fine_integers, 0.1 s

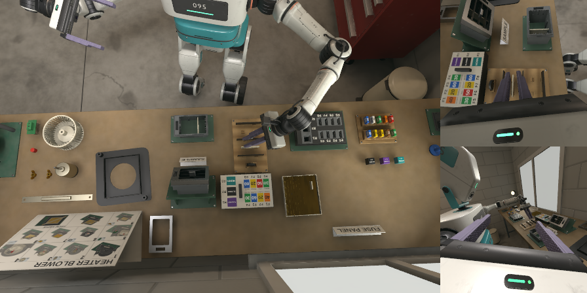R 320 -276 341, 14 99 -7, 93 -16 -33, 128. L 551 263 90, 21 -53 -82, -93 -38 1, 18. Base. Camera 805 209 1095, -21 -5 -98, -20 98 0
32032,-27585,34075,-14943,-9072,-10338,12800,55115,26267,9006,22537,-15114,6981,1766,0,0,0

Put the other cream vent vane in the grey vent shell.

32022,-27580,34080,-14940,-9077,-10336,12800,55267,27939,7706,21483,-16246,6648,1766,20,13,3
